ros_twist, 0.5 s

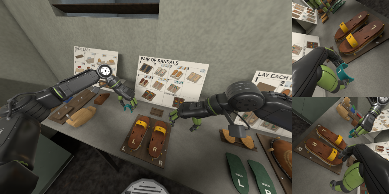R 337 -130 1031, 1 1 -100, 31 95 1, 61, tips 15 8 124, 24 85 125, 7 85 125, -10 40 66, -22 40 59. L 472 137 978, 1 1 -100, 23 97 1, 39, tips 15 -20 124, 24 -74 125, 7 -74 125, -9 -41 58, -21 -40 52. Base. Head 4 42. Camera 106 6 1398, 73 6 -68, 8 -100 0

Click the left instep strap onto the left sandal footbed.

right_twist: {linear: {x: 0.000, y: 0.000, z: 0.000}, angular: {x: 0.00, y: 0.00, z: 0.00}}
right_gripper: {position: 0.061}
right_thumb: {thumb_x: 0.000, thumb_y: 0.000, thumb_z: 0.000}
right_index: {index_x: 0.000, index_y: 0.000, index_z: 0.000}
right_middle: {middle_x: 0.000, middle_y: 0.000, middle_z: 0.000}
right_ring: {ring_x: 0.000, ring_y: 0.000, ring_z: 0.000}
right_little: {little_x: 0.000, little_y: 0.000, little_z: 0.000}
left_twist: {linear: {x: -0.202, y: -0.042, z: 0.028}, angular: {x: -0.01, y: 0.01, z: -0.06}}
left_gripper: {position: 0.025}
left_thumb: {thumb_x: 0.000, thumb_y: 0.000, thumb_z: 0.000}
left_index: {index_x: 0.000, index_y: 0.000, index_z: 0.000}
left_middle: {middle_x: 0.000, middle_y: 0.000, middle_z: 0.000}
left_ring: {ring_x: -0.002, ring_y: -0.001, ring_z: -0.001}
left_little: {little_x: -0.001, little_y: -0.003, little_z: -0.002}
cmd_vel: {linear: {x: 0.000, y: 0.000}, angular: {z: 0.000}}
head: {pan: 0.00, tilt: 0.00}
